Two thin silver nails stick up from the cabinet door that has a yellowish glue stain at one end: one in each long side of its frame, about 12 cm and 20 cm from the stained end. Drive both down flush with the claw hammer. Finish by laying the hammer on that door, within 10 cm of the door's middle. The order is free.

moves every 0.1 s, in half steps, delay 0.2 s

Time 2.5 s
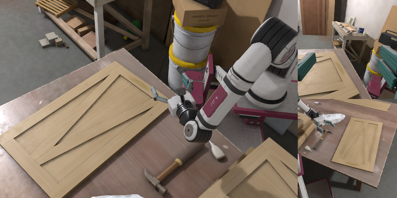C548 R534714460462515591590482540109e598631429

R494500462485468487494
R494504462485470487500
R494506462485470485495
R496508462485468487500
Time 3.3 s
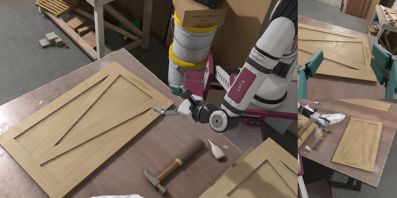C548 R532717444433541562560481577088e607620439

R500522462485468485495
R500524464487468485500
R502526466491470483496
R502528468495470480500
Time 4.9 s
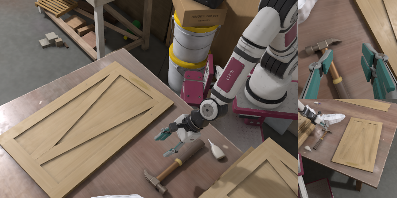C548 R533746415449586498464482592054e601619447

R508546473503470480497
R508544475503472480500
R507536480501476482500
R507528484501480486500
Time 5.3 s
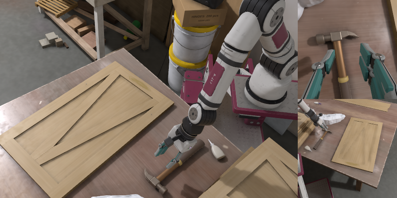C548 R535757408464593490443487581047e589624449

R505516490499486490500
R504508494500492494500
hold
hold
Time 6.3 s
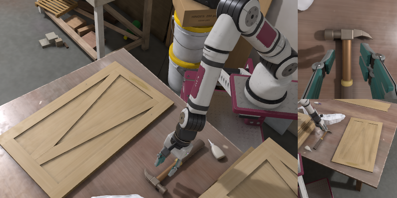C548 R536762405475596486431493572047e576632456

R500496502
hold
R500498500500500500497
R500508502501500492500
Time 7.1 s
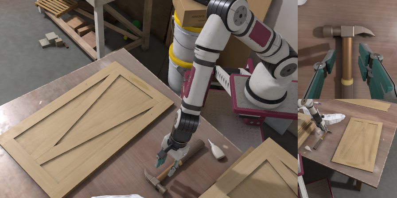C548 R536766406485598489431498573043e570636460

R502534504504500476500
R502534502503500484500
R502530500
R502524500500500498500
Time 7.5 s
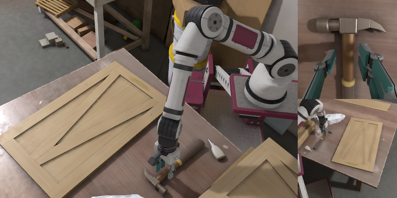C548 R536774406505600492432509573043e557650468

R504516500
hold
R502506502500500500460
R502504502500500500460
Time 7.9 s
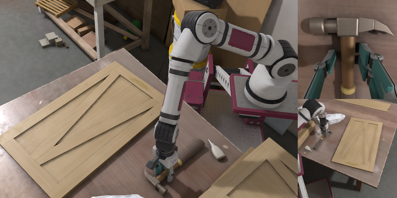C548 R536779406507599492432510573043e554655467

R504504500500500498460
hold
hold
hold
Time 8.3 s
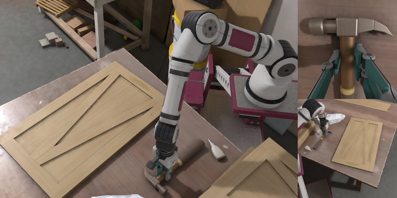C548 R536779406507599493432510573024e554655467

R497470508502500502500
R485438517508502505500
R468418528515504509500
R458418537521506513500
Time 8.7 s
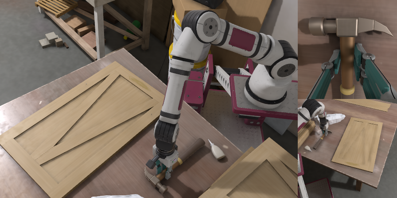C548 R534774408505600496432507573024e556651468

R449422547525506516500
R445430554527506518500
R448438556529508520500
R454442557531508520500
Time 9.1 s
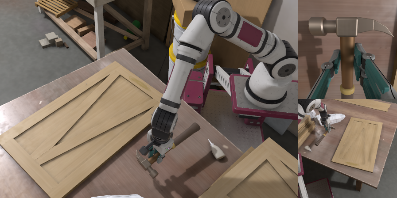C548 R525760416497599511435490576024e562644467

R462448557531506520500
R466452556529508520500
R472456556529508520500
R480462557531508520500
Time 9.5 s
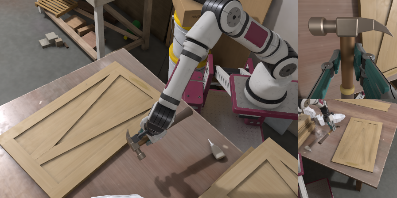C548 R516750428485593533443464574024e567639462

R488468557531506520500
R492470557531506520500e509500477
R498476558531508520500
R504482558531508518500
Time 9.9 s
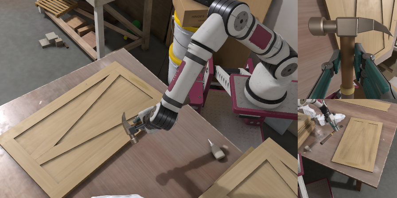C548 R511744442473579556455439565024e571637456

R512488557531506518500
R518492559531506520500
R526496556531504520500
R532502556531504520500
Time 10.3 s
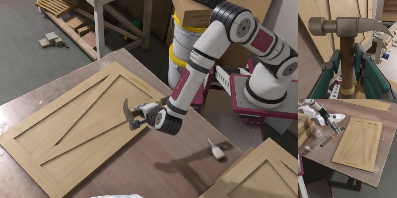C548 R513742452468563571466423553024e572638452

R538508558531504520500
R544514557531504520500
R550520557531502518500e486548463
R556524558531502518500
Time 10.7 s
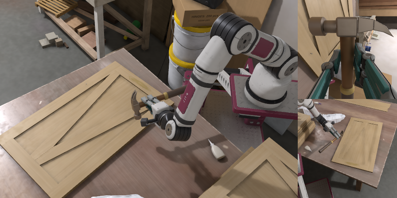C548 R521745466462537585482407533024e572644442

R553522551529504516500
R549520543525504514500
R536512530517502509500
R526508522510500505500
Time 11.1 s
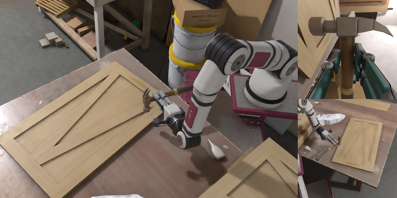C548 R531751475461516591493401515024e569654435

R511500511506500504500
hold
hold
hold
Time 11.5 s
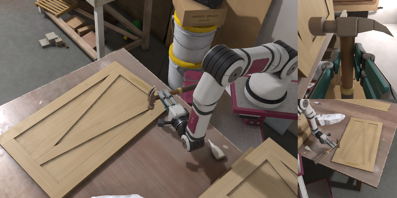C548 R535753479460508591497400507024e568661431

R508518499
R514540499
R514540499
R510526499
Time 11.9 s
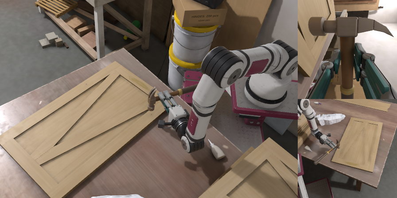C548 R536756479461508592497400508024e568662430

R506510500
hold
hold
hold
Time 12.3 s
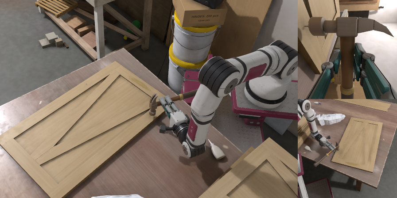C548 R537762479460508591497400508024e567670427

hold
R500498502
R500502502
R502506502
R502506502
R502506500
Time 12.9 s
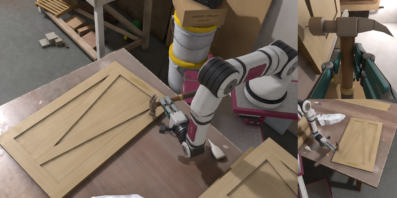C548 R537763479461508592497400508024e567670427

R500506500
R502504502
R502494502
hold
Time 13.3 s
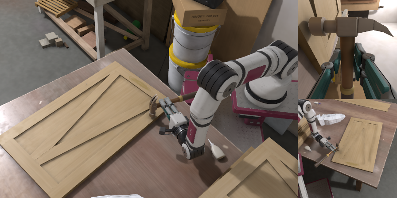C548 R537765479460507592499400507024e566673426

hold
hold
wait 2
R491394519521500509500
R484330531533500514500e529414514
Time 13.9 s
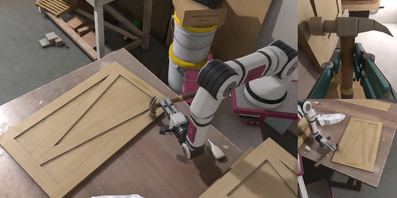C548 R537764479460508591497400508024e566672427

R499488508498502500500e495490512
R511662481469502486500e464590494
R506544494498500496500e491536489
R493350522529498512500
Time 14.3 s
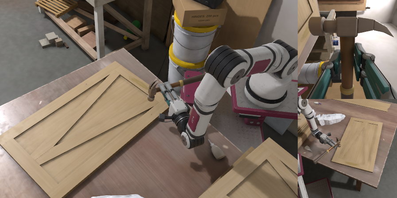C548 R536757481461504592499400504024e566671428

R499454508504500502500e507472508
R513642481471502488500e468578498
R503542492498500498500e489538491
R493350520529500512500e530426506
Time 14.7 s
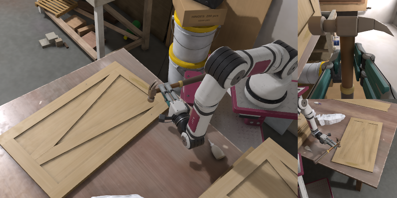C548 R536757481461504592499400504024e566671428

R499456508502500500500e509466507
R513646481471502488500e470580494
R505540492500500500500e489540489
R493346522531500514500e530422506
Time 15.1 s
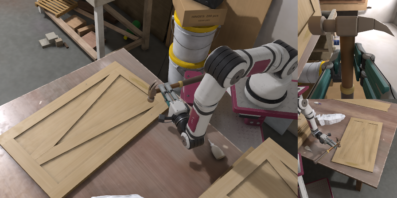C548 R535751482461502592499400502024e569663429

R499456508504500500500e507472508
R513648481469500488500e470582494
R506542494498500498500e491538489
R491336523531500512500e535414508
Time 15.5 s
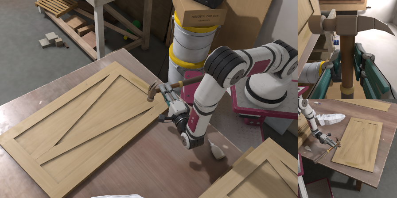C548 R535751482461501592500400501024e568663429

R489378509510500503500e525410518
R497532480479502491500e497490510
R498574474479500491500e484526501
R499528492490500497500e492508501
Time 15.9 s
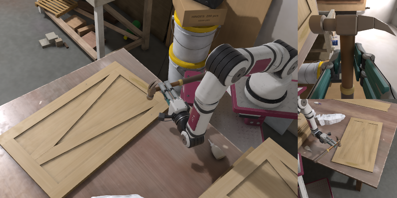C548 R535747481460501592499400501023e569661430

hold
R502498498
R502494500
hold
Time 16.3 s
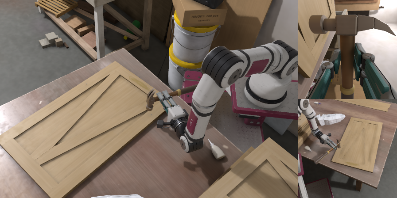C548 R534754479461509592496400508023e568662430

R505460508508500503500
R513402519521500509500
R515466521506500504500
R511650509469500488500e452582507
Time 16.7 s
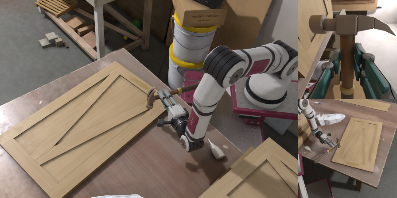C548 R535749480461505592498400504023e569661430

R504642502475500488500e454580503
R502414504518500507500e522464497
R500370500521500509500e534426502
R504576500480502493500e476540508
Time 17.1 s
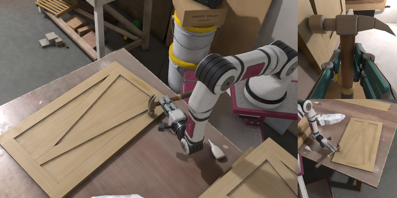C548 R536762481461513591494401511024e565669430

R502622500479502491500
R502410504521500509500
R496328498525498510500
R489460493492500497500e510452523
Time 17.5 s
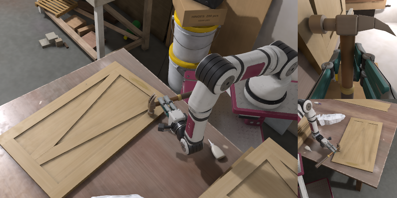C548 R536762481461512591495401511024e565669430

R483566491475502490500
R492550497
hold
R502494500
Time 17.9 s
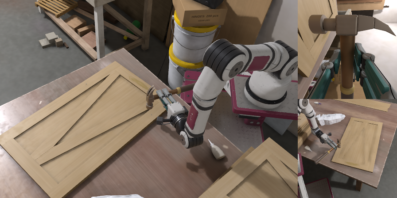C548 R534754480462515591494401514024e569658433

R500494500
R506464506510500505500
R517406515533500514500
R519472513521500509500
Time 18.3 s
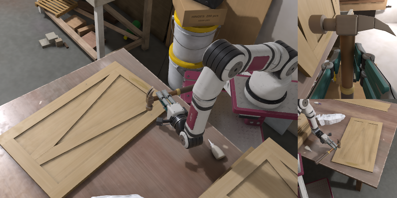C548 R534754480461515591494401514023e568658433

R514650501479500491500e453602491
R506642498477500489500e456586499
R500408506518500507500e522458499
R500372504e530426506
